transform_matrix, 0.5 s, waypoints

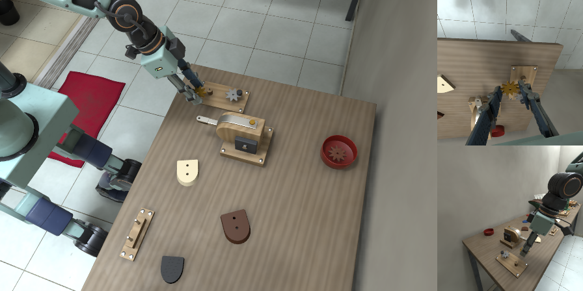R 441 285 79, 37 15 -92, -36 93 0, 43. Base. Camera 734 -160 746, -23 41 -88, 92 38 -6
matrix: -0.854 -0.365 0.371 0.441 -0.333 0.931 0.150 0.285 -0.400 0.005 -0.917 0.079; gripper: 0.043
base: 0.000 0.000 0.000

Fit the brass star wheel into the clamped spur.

matrix: -0.856 -0.363 0.368 0.439 -0.332 0.932 0.146 0.210 -0.396 0.003 -0.918 0.077; gripper: 0.034
